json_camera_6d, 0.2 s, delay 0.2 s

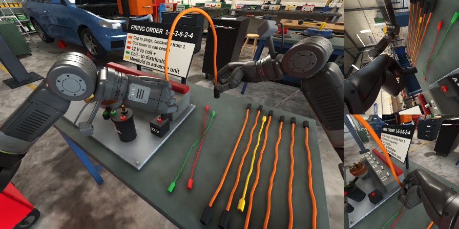R 134 -83 463, -67 57 47, -1 -64 76, 0, tips 18 42 106, 18 59 106, 7 46 62, -10 43 56, -22 42 50. L -11 -32 405, 40 -4 91, -88 -31 37, 0, tips 18 -37 106, 19 -53 108, 7 -45 62, -10 -43 56, -22 -42 51. Base. Head 0 30. Camera 443, 0 -76 -65
{"right": {"position": [0.134, -0.083, 0.463], "rotation": [-0.738, -0.509, -0.443, -0.014, -0.645, 0.764], "gripper": 0.000, "thumb": [0.018, 0.042, 0.106], "index": [0.018, 0.059, 0.106], "middle": [0.007, 0.046, 0.062], "ring": [-0.010, 0.043, 0.056], "little": [-0.022, 0.042, 0.050]}, "left": {"position": [-0.011, -0.032, 0.405], "rotation": [-0.266, 0.950, 0.161, -0.875, -0.309, 0.373], "gripper": 0.000, "thumb": [0.018, -0.037, 0.106], "index": [0.019, -0.053, 0.108], "middle": [0.007, -0.045, 0.062], "ring": [-0.010, -0.043, 0.056], "little": [-0.022, -0.042, 0.051]}, "base": [0.000, 0.000, 0.000], "head": [-0.002, 0.523]}

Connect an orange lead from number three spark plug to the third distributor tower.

{"right": {"position": [0.052, -0.094, 0.425], "rotation": [-0.572, -0.766, -0.293, 0.419, -0.580, 0.699], "gripper": 0.000, "thumb": [0.022, 0.067, 0.086], "index": [0.023, 0.037, 0.092], "middle": [0.007, 0.046, 0.062], "ring": [-0.010, 0.044, 0.055], "little": [-0.022, 0.042, 0.051]}, "left": {"position": [-0.054, -0.102, 0.450], "rotation": [-0.203, 0.943, 0.265, -0.890, -0.290, 0.350], "gripper": 0.000, "thumb": [0.019, -0.050, 0.099], "index": [0.021, -0.041, 0.101], "middle": [0.007, -0.045, 0.062], "ring": [-0.010, -0.043, 0.056], "little": [-0.022, -0.042, 0.051]}, "base": [0.000, 0.000, 0.000], "head": [-0.004, 0.525]}
